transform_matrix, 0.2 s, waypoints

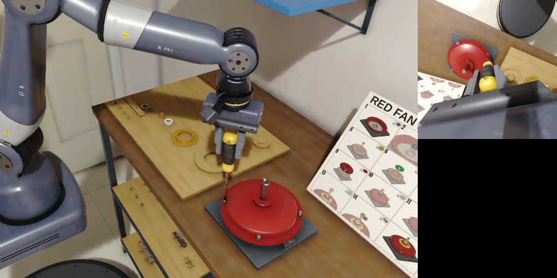R 441 -280 216, 0 1 -100, -61 79 1, 31. Base. Camera 52 -738 715, 46 63 -62, 82 -57 3
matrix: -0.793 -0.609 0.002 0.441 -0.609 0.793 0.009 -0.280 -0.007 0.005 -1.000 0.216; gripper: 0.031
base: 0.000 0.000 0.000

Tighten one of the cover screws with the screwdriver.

matrix: -0.902 -0.431 0.005 0.440 -0.431 0.902 0.007 -0.280 -0.008 0.005 -1.000 0.213; gripper: 0.022
